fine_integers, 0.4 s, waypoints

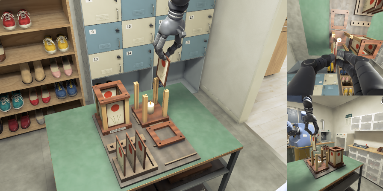R 804 -262 375, 18 3 -98, 18 98 7, 0, tips 0 -11 176, 15 12 177, -15 12 178. Base. Camera 67 369 880, 65 -46 -61, -56 -83 2
80385,-26175,37534,2748,29508,731,21,0,-1087,17604,1517,1188,17745,-1517,1178,17765,0,0,0

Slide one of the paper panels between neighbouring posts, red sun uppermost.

80473,-26265,36002,2751,29510,727,0,0,-178,17195,1517,489,17474,-1517,517,17514,5,2,11
